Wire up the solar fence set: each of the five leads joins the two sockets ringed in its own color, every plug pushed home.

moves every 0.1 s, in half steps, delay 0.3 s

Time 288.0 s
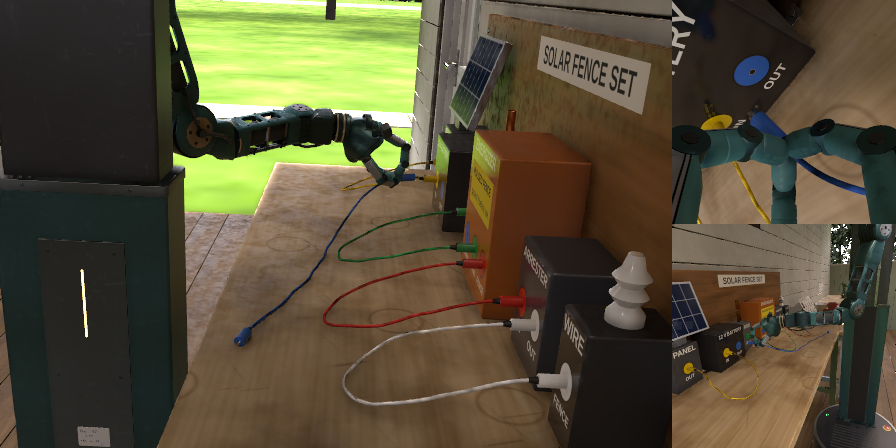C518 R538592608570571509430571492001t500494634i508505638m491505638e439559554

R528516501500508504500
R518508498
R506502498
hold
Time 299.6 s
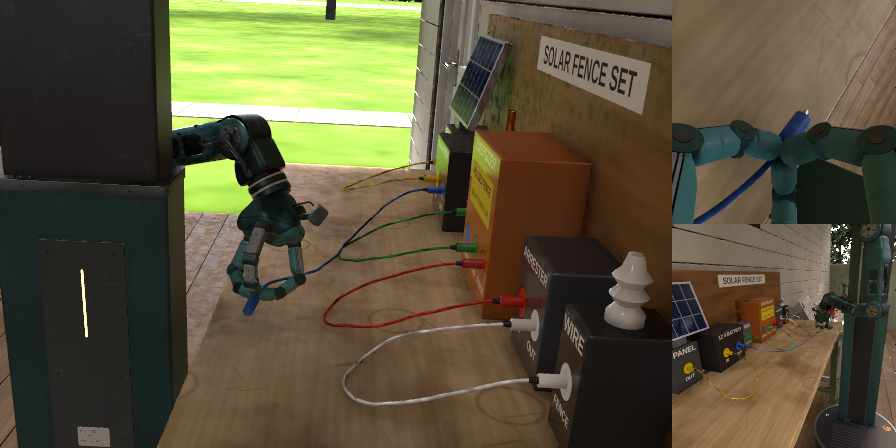C518 R477603479485579440406469484002t500489636i505503633m490506635e412562541

Rt500509494i493496495m511493491
R502500502500498500500t500510493i492495494m512493490
R508498506498492500500t500511493i491495493m513492490
R516496510494484500500
R522494516492476500500t500512492i490494492m515492488
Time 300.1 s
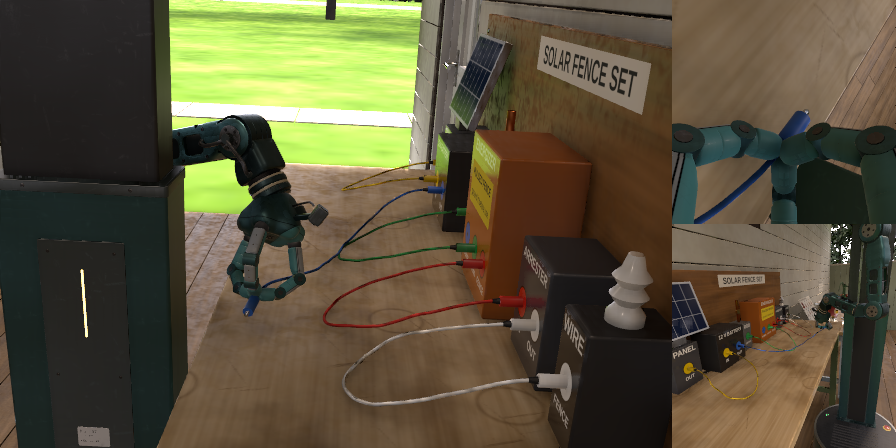C518 R477603479484579440406469484002t500489636i505503633m490506636e412562541

R530494523492470500500t500513491i489494491m515491487
R533494527492466500500
R537494529492464498500
R537494533492464498500
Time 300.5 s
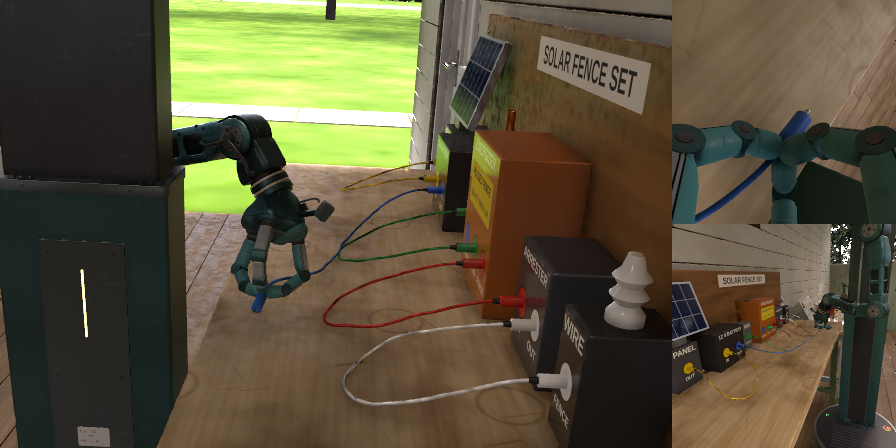C518 R480603481491576436408469475002t500490637i505503633m490506637e410562542

R539496537494462498500
R539496539496462498500
R537496539498462498500t500513490i488493490m516491486
R537496541498462498500
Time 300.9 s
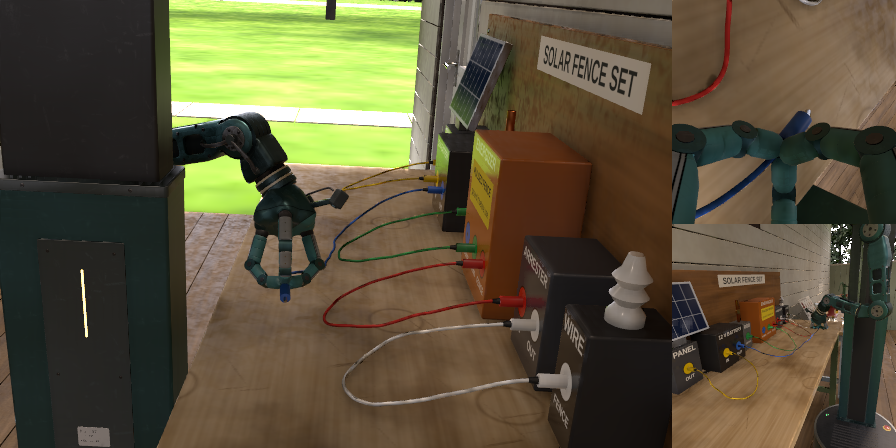C518 R488601487508572431417467455001t500490637i505503634m490506637e407562542

R537496545498460498500
R537496547500460498500
R535496547500462500500t500514489i487493489m517490485
R535494547500462500500t500513490i488493490m516491486
